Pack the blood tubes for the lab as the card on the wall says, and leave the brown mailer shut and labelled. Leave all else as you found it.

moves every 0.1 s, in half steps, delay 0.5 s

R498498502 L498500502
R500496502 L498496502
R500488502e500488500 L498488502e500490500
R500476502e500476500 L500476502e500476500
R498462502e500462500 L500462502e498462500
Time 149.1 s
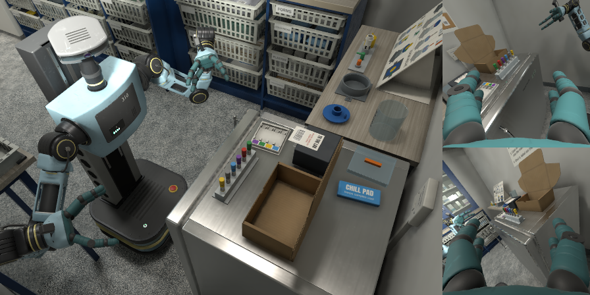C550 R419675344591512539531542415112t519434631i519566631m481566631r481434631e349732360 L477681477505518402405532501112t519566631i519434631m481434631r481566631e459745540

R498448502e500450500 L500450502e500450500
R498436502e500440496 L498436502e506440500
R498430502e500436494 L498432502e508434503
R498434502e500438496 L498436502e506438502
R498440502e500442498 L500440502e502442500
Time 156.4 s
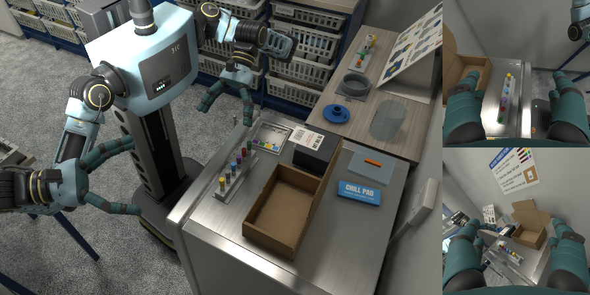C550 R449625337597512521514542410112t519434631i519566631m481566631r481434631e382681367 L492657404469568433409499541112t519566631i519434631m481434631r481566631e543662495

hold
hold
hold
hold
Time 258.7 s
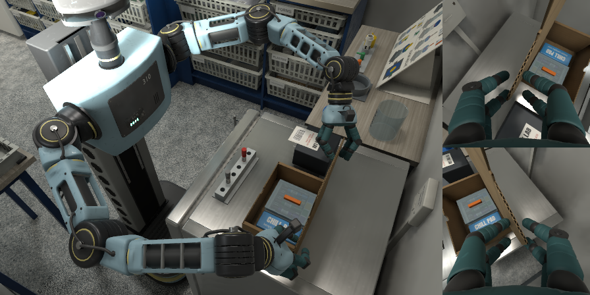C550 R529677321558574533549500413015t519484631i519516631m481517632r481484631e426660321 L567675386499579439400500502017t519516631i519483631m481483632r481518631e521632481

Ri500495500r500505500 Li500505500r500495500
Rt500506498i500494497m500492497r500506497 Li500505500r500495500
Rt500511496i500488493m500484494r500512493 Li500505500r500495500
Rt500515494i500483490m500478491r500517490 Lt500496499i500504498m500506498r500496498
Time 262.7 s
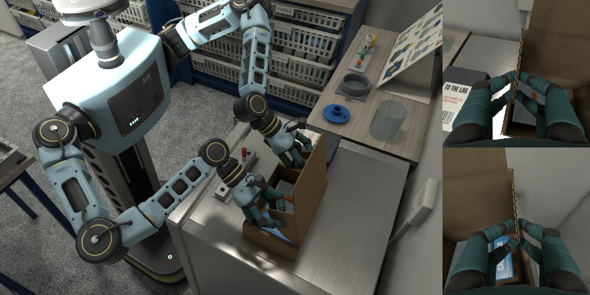C550 R522681341568550447436505423000t519492629i519507631m481510629r481496629e426663322 L546679383571564469463496407000t519509628i519494630m481490629r481504629e512611468

R488514495493522478500t500501499i500475484e549450541 L493514510495510482500i500519489r500481489
R488512493495522480500i500475484r500517491e544478537 L493512510497510484500
R490508493495518484500r500517490e532488528 L493510508499508488500t500498499i500519489
Rt500504498i500479485r500516491
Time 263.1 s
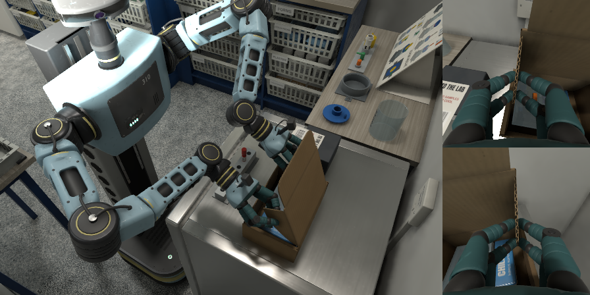C550 R520684343573534440434510425000t519492629i519507631m481509629r481496629e430643322 L545682384577553464461494408000t519509628i519495630m481490630r481504630e513613468

R496502496i500480486 Lt500497499i500519489r500483490
Rt500506498r500516491
Rt500505499i500482489m500489496r500514493
Ri500481487m500487495r500516492
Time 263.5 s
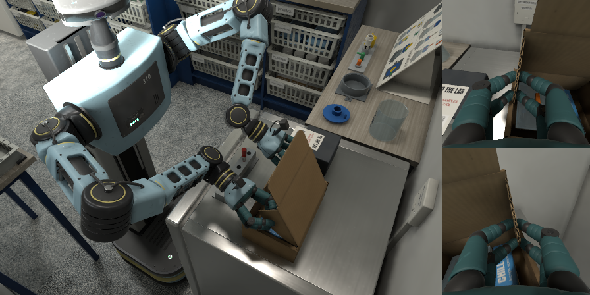C550 R518686342569524432428516433000t518489630i519504630m481511630r481497629e437637327 L544684386579544458455495411000t519510629i519495629m481490630r481504630e514614469

Rt500506498 Lt500498499i500514492m500508496r500486492
Ri500480486m500486494 Lt500499500i500505498m500503499r500495498
Rr500515491 L496500502t500501500i500499500m500499500r500501500
Lt500503500i500497500m500497500r500503500
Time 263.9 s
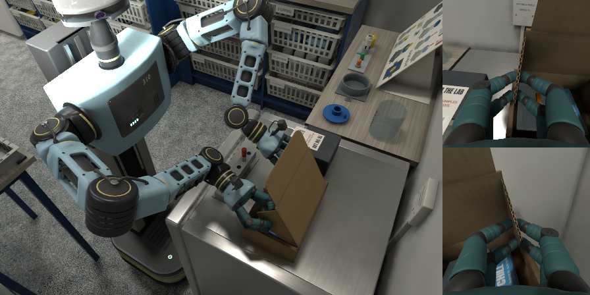C550 R518686342568522430427517434000t518489630i519503629m481511630r481497628e438636329 L544684386580543457455495411000t519510629i519496629m481491630r481505630e514615469

Lt500503500i500497500m500497500
hold
Lt500499500
Lt500500501i500494500m500498500r500506500
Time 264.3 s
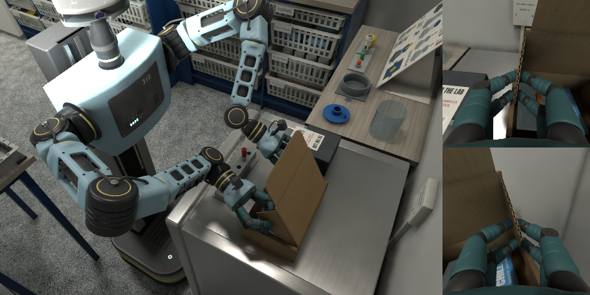C550 R518686342568522430427517434000t518489630i519503630m481512630r481498628e438636329 L544684386580543458455496411000t519511629i519495630m481490630r481506630e514615469

L496496502t500501501i500493501m500498501r500507501
L481490511t500502501m500498501r500507501
L463478520t500502501i500496501m500498501e493478510
L446460529502500502500t500502501
L436440528505502508500i500498501
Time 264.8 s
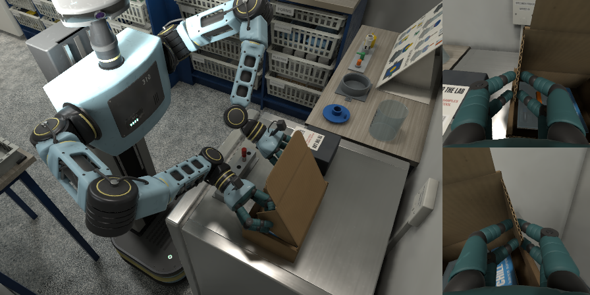C550 R518686342568522430427517434000t518489630i519503630m481512630r481498628e438636329 L543685386580543458455496411005t519513629i519492630m481487630r481508630e514615469

Rt501504499i500483489m500488495r500511494 L435412512513504523500
Ri500481487m500486494r500513492 L437386488520506537500
Rt501505498i500480486r500514492 L432374462527508546500
L426372439529512552500
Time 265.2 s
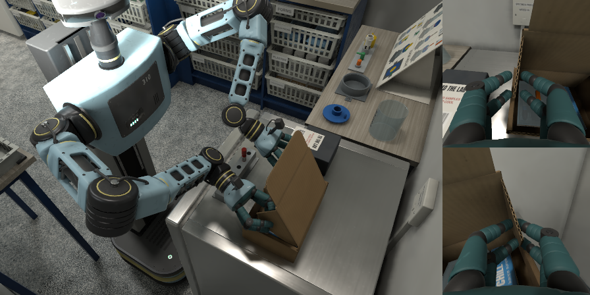C550 R518686342568522430427517434000t518489630i519503630m481512630r481498628e438636329 L540683388580543458455496411013t519515630i519486630m481485631r481515631e513612470

Rt500503499i500486491m499491497r499509495 L425380419533514554500
L430386403534514556500
L452396399538514557500
L476408400539512555500
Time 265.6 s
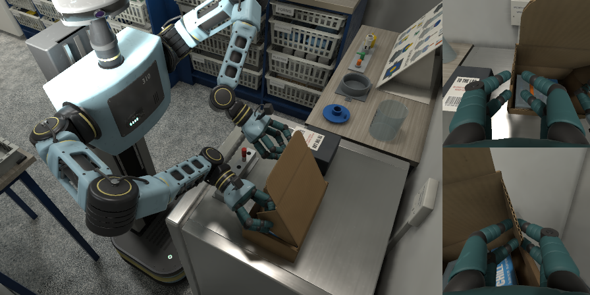C550 R518686342568522430427517434000t518489630i519503630m481512630r481498628e438636329 L530669389573556460454497411016t519516631i519484631m481484631r481515631e508603477

L501428420533510546500
Rt501504499i500484490m499489496r499511495 L514450441524508536500
Rt501505499i500482489m499487495r499512494 L514470467513506521500
Rt501507498i500481488m499485494r499514493 L511486485505502510500
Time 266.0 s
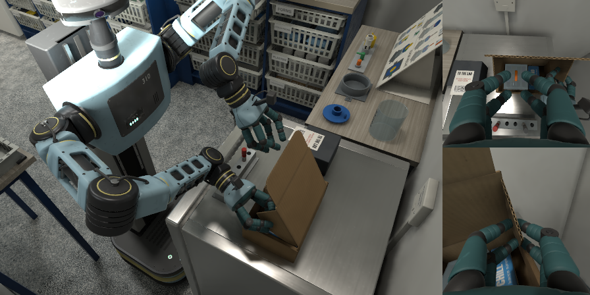C550 R518686342568522430426517434000t518488630i519503630m481512630r481498628e438636329 L520651377550581469449499414016t519516631i519484631m481484631r481515631e503599466

Ri500481487r499514492
Rr499514492 L502498502500500500500
Rm499485494r499514492
hold
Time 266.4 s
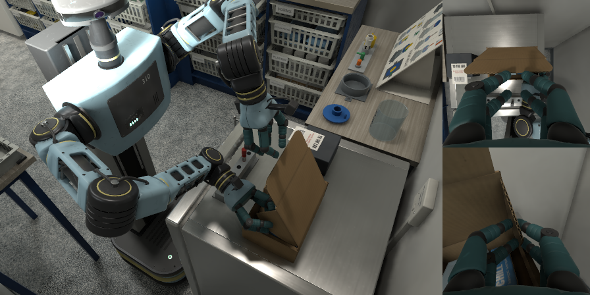C550 R518686341568522430427517434000t518488630i519503630m481512630r481498628e438636329 L519639363525596484445500417016t519516631i519484631m481484631r481515631e498604447

hold
L506520500
L510540499
L510558499
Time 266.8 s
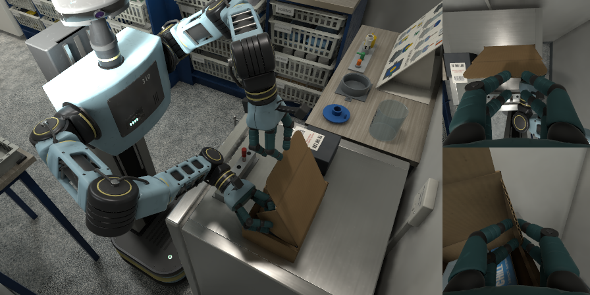C550 R518686342568522430427517434000t518489630i519503630m481512630r481498628e438636329 L520639363523596485444500417016t519516631i519484631m481484631r481515631e497604445

L504564502498500498500
L485560513493502491500
L466558526489506485500
L459556537485516481500e527482572
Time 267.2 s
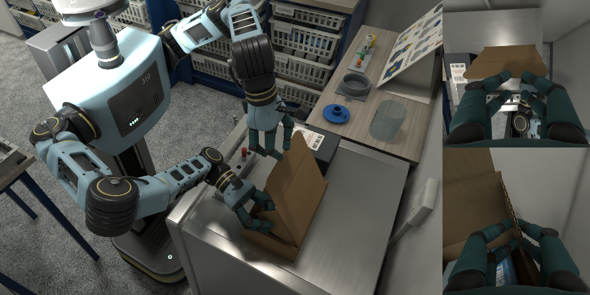C550 R518686342568522430427517434000t518489630i519503630m481512630r481498628e438636329 L521641362523596485444500417016t519516631i519484631m481484631r481515631e498605445

L465560544483526479500e529486578
L477566543483534481500e531498576
L487572539483538483500
L496572530485536485500
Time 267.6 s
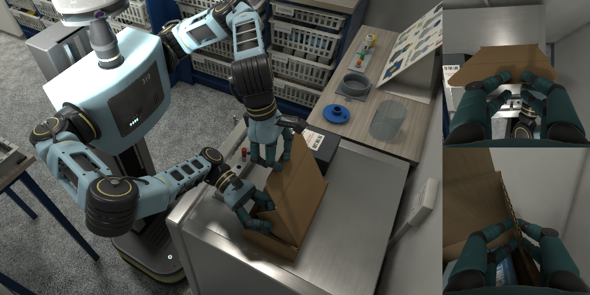C550 R518686342568522430427517434000t518489630i519503630m481512630r481498628e438636329 L520651363527595482444500417016t519516631i519484631m481484631r481516631e502606450

L501566522487530487500
L501546514493520491500t499499500
hold
Rt500506498m499485493r499513493 L500510502
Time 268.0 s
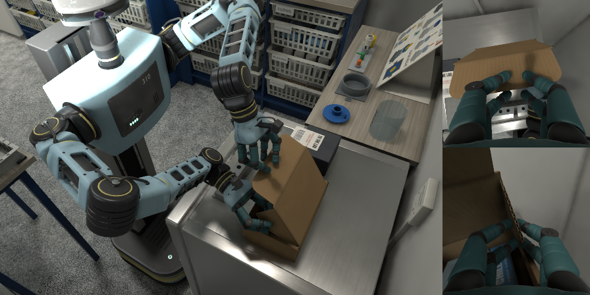C550 R518686342568522430427516434000t518489630i519503629m481512631r481498628e438636329 L516660369534588468431500427017t519517631i519484631m481484631r481516631e507605462

L502504500500502500500i500497501
hold
hold
Li500496501
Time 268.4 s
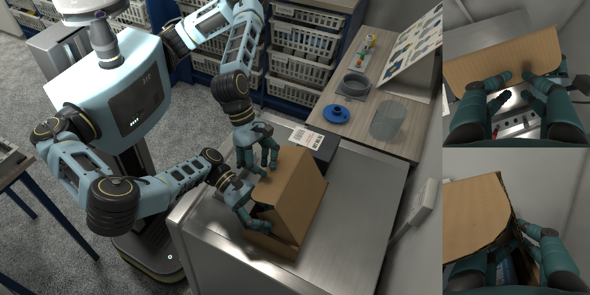C550 R518686342568522430427517434000t518489630i519503629m481512631r481498628e438636329 L516669372534584458422500437014t518516631i519486631m481484631r481516631e510607469

Rt500503499i500490494m500492497r500507497
R498498502t500501500i500501500m500499500r500499500e502494502
Rt500498500i500502500m500502500r500498500e504490504 Li500495501
Rt500496500i500504500m500504500r500496500 Li500495502
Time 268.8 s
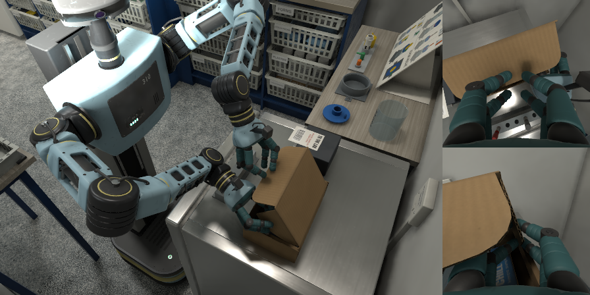C550 R518686342568522430427517434000t518488630i519503629m481512631r481498629e438636329 L516669371534584457421500438014t518516631i519486630m481484631r481516631e510607469

Rt500493500i500511500m500505499r500488501
Rt501493500i500513500m500505499r500488501 Li500495502
Rt501498501i500511501r500489502
Ri500505501m500501500
R489496511m500499501e504490506 Li500495502
R474490528e509472515
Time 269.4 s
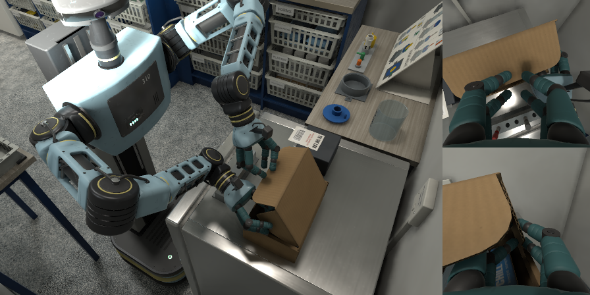C550 R518686341568522430427517434005t518486630i519507630m481516631r481495629e439635329 L516669371534584457421500438015t518516631i519485630m481484631r481516631e510607469

R455484547r500499500e516452529
R442480562m500499500e518454531 L502500502i500495502
R427484539508496505500e486456501
R412490490519486513500
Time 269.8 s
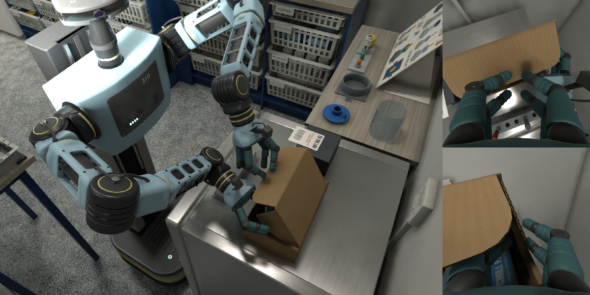C550 R518686342568522430427517434020t519482631i519518631m481520631r481484631e439635330 L516669371534584457421500438015t518516631i519485631m481484631r481516631e510607469

R414494440533476524500 L500500500i500495501
R430492407542468533500
R466482406550462537500e277494409 Li500494501
R509466416552460537500e314516440
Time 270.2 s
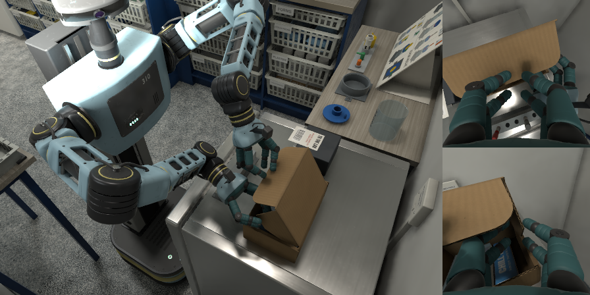C550 R511684349568522430427517434019t519482631i519518631m481518631r481482631e440628333 L516669372534584457421500438015t518516631i519484631m481484631r481516631e510608469

R543452429554458538500e376514470
R562440434554456536500 Li500498500
R572434437554456534500
R576432439554458534500 Li500499500
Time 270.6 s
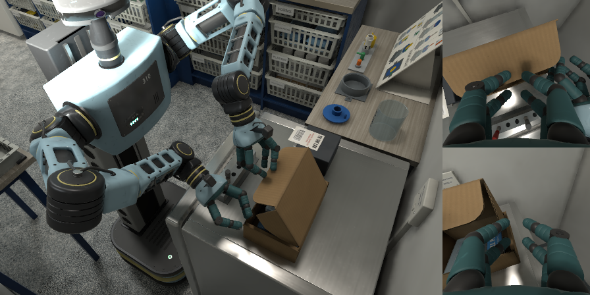C550 R499683340572542444433519428019t519482631i519518631m481518631r481482631e413621318 L516669372534584457421500438017t518516631i519483632m481484631r481516631e510608469

R591440456552458533500
R611456485552458533500 Li500499501
R625476522548460529500
R625494548541466523500 Li500500501
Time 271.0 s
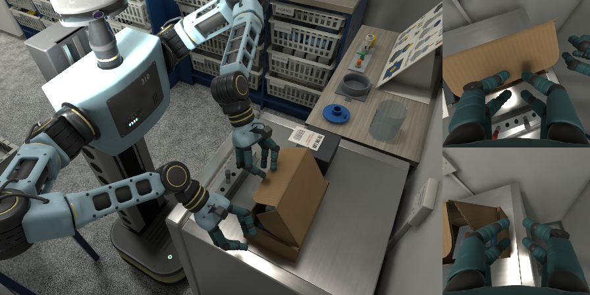C550 R504678328567570477445526421019t519482631i519518631m481518631r481482631e398622314 L516669371534584457421501438018t518516631i519482631m481484631r481516631e510608469

R614510562533474518500
R588522566521484511500 Li500500501
R564528562
R537524545
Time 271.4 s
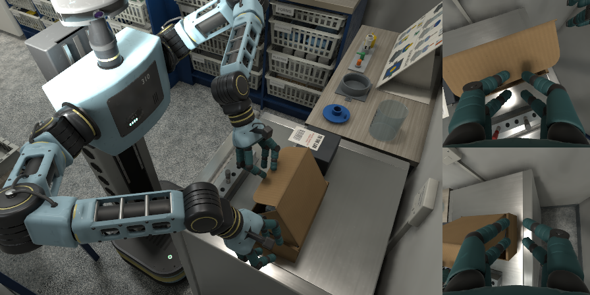C550 R519670322552585512456539419019t519482631i519518631m481518631r481482631e418624319 L516669371534584458422501438018t518516631i519482631m481484631r481516631e510607469

R516514525
hold
hold
R498500502500500500500
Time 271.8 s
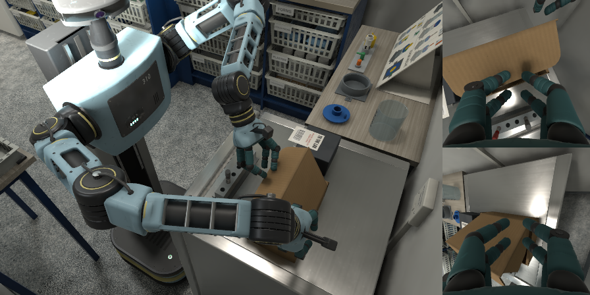C550 R537671331539585534463549421019t519482631i519518631m481518631r481482631e442631334 L516669372534584457422501438016t518516631i519484631m481484631r481516631e510607469

hold
Li500500499
hold
hold
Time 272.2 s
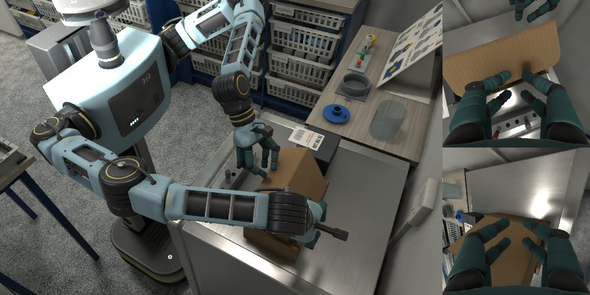C550 R540674335539585535463549421019t519482631i519518631m481518631r481482631e445632337 L516669372534584457421501438016t518516631i519483632m481484631r481516631e510607469

hold
R485508511
R475516518500498500500 Li500501501
R473516520 L496506504
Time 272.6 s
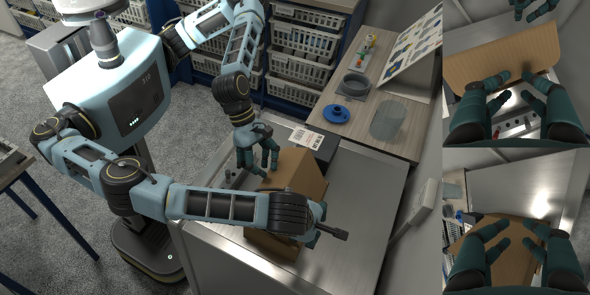C550 R541674336539585535463549421019t519482631i519518631m481518631r481482631e445633337 L516669372534584457422501438016t518516631i519483631m481484631r481516631e510607469

R477510515500498498500 L492514505500498500500
R483506511 L490524507
R485506509498500498500 L489534509
R485506509 L488542507
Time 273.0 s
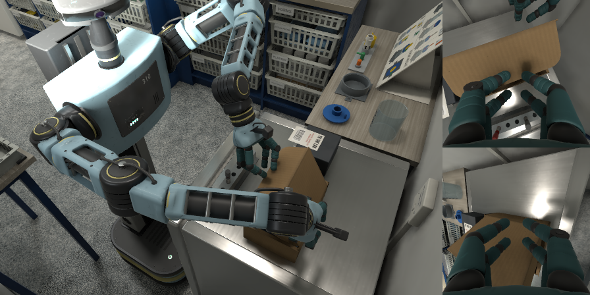C550 R540674336539585535463549421019t519482631i519518631m481518631r481482631e443632335 L516669372534584457421500438016t518516631i519484631m481484631r481516631e510607469

R483508509498500498500 L490548507
R483508511 L490554507i500499500
R483508511498500498500 L494556506
R483510511498500496500 L496558502
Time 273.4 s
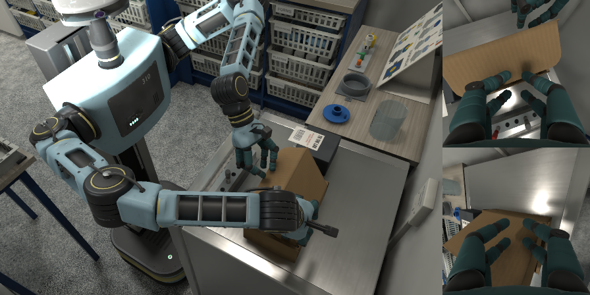C550 R537676338539585535464549421019t519482631i519518631m481518631r481482631e438631330 L515671372535584458422501437015t518516631i519484631m481484631r481516631e510608469

R483510511 L500556500e507518482
R483512509 L500548498i500498501e505516484
R483514509500500498500 L500540500i500497501e503514486
R485514509498500498500 L500526500
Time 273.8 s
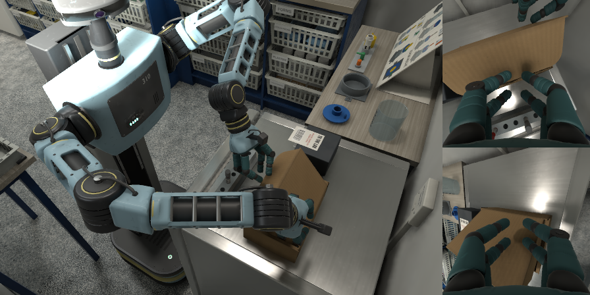C550 R534678340540585534465549420019t519482631i519518631m481518631r481482631e435631327 L514680374535584458422501437015t518516631i519485631m481484631r481516631e512610468

R485514509m500501500 L500514500i500496501
R487514509498500498500 L500506500i500496502
R487514511 L498502502
R489514509m500504501
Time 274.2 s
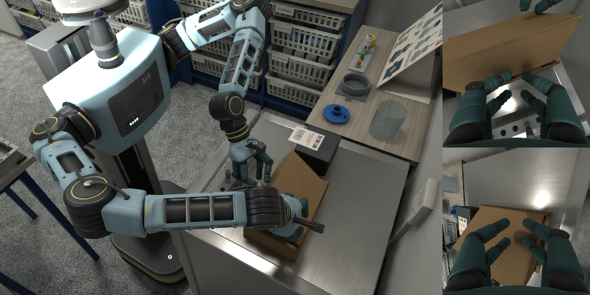C550 R532679341542584533465549420019t519482631i519518631m481518631r481482631e432631325 L513687373535584458422501437014t518516631i519486630m481484631r481516631e512612465

R489514509500500498500m500505502e494498496 L498500502i500497501
Rm500506502
Rm500507503
Rm500508503
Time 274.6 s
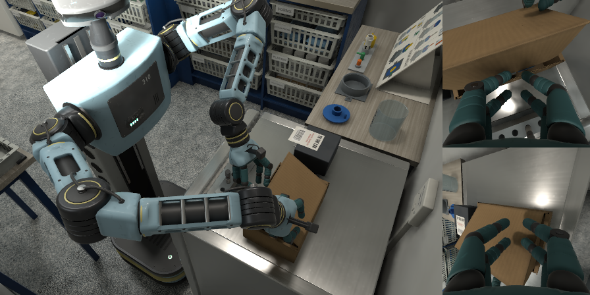C550 R530681342543584532466549419019t519482631i519518631m481515630r481482631e429631323 L513690373534584458422500437015t518516631i519484631m481484631r481516631e513613465

Rm500509503
Rm500510503
Rm500511503 Li500498500
Rm500512504 L491492507t500507500i500490500m500492500r500508500
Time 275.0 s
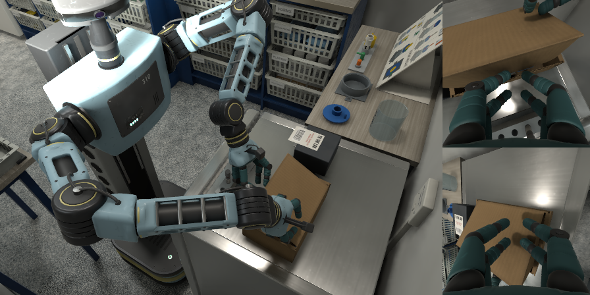C550 R529682342544584532467549419019t519482631i519518631m481514629r481482631e428630322 L513690374534584458422500437016t518516631i519484632m481484631r481516631e513613464

L475484518i500488500
Rm500513504 L470478532492488505500i500487500
L481478543477468515500i500492500m500497500r500503500
R498508502m500513503 L509478553460444523500i500501500
R494514504498502500500 L538474561448426533500i500504500
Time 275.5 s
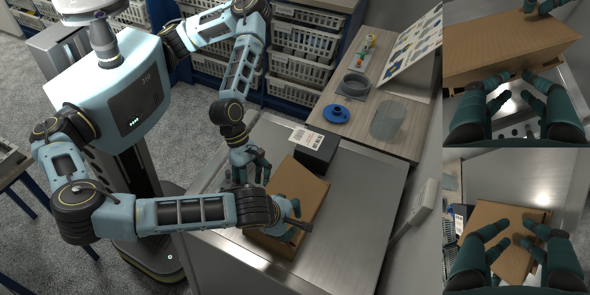C550 R529682343544584532467549419019t519482631i519518631m481515630r481482631e428630322 L513690374534584458422500437017t518517631i519483631m481483631r481517631e513613465

R490520507498504498500m500513503 L564464568441416538500e520534618
R488522507498506498500m500513503 L581458573439412542500i500503500e512540627
R486524507498506498500m500513503 L592456572439410544500e504544625
R486524507498506498500 L596458568439410544500e499550612
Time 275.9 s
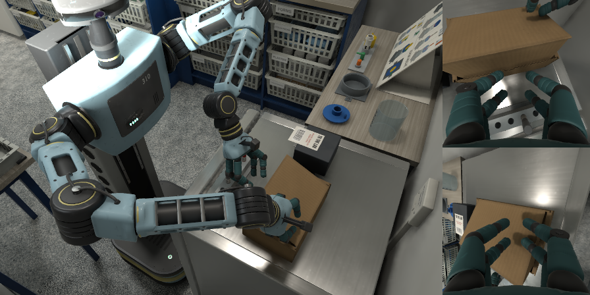C550 R529683343544584533467549420019t519482631i519518631m481516631r481482631e428630322 L510687380536581454432489428034t518523631i519472631m481477631r481523631e514612471

R488522507498504498500 L596470558441410544500e496548586
R490522505m500507501 L595488548443410544500
R492520503498502498500 L582504531449418541500
R494520502m500504500 L563518518458432533500
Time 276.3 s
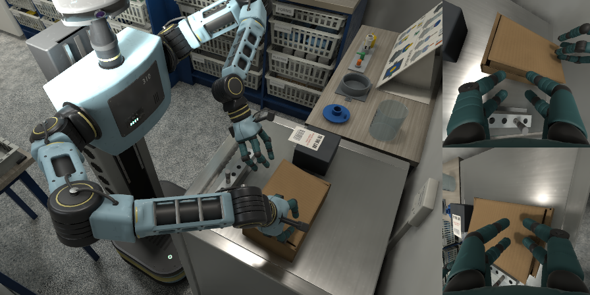C550 R528686344546583531465549420019t519482631i519518631m481520632r481482631e426630321 L521681391542573447477452416030t518523631i519477631m481477631r481523631e516618491

R496520502m500504501 L540520507470454524500
L522514501483474513500
R498504504
R498482506
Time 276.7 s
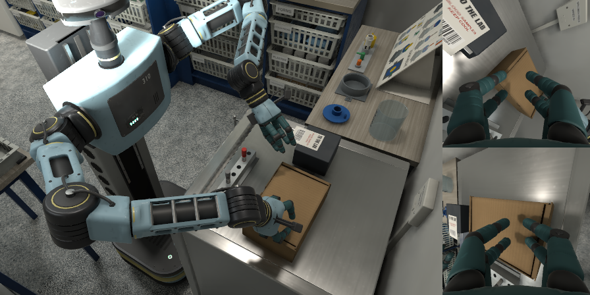C550 R526688345548583529464548420019t519482631i519518631m481521632r481482631e425630320 L538678400553567447535427441030t518523631i519477631m481477631r481523631e515626503

R491466489494506506500
R479458459483514513500
R465462426472524524500m500499500
R454474403464530532500m500495498
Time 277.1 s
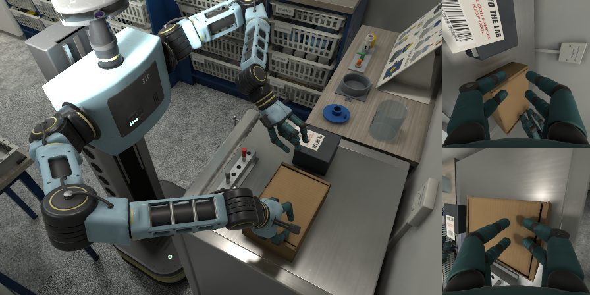C550 R526689344548583528464548420019t519482631i519518631m481517630r481482631e424630320 L542680400556566449548425455030t518523631i519477631m481477631r481523631e516629503

R451484391460534535500m500494498
R451490389458536535500e516458527
R454492399462534532500m500497499e522464528
R463492419468528526500m500498500e521480521
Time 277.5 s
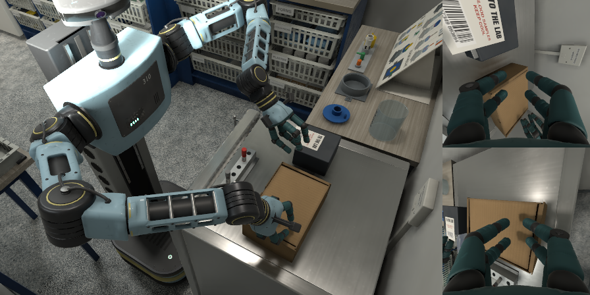C550 R524684339544587520457540419019t519482631i519518631m481525633r481482631e423626321 L543680400556566449549425456030t518523631i519477631m481477631r481523631e516629503

R474494444477518519500e517494513
R484496469487510511500
R491498485494504506500
hold
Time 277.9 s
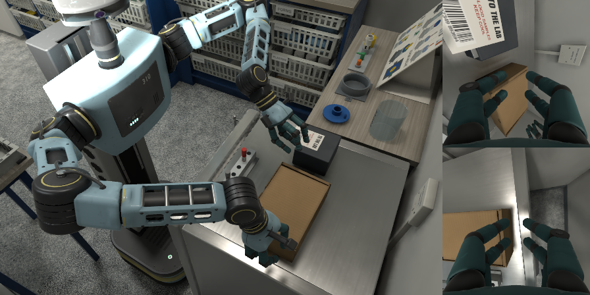C550 R516683321528596493437513423019t519482631i519518631m481519631r481482631e424619324 L543680400556566449548425456030t518523631i519477631m481477631r481523631e516629503

hold
R498500502
hold
hold
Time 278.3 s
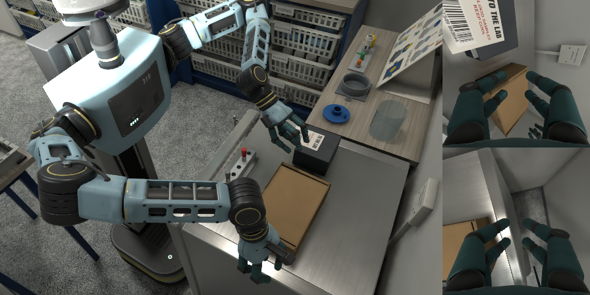C550 R513682314520596482430501428019t519482631i519518631m481518631r481482631e426618325 L542680400556566449548425456030t518523631i519477631m481477631r481523631e516629503

hold
R498502502
hold
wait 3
B499500505
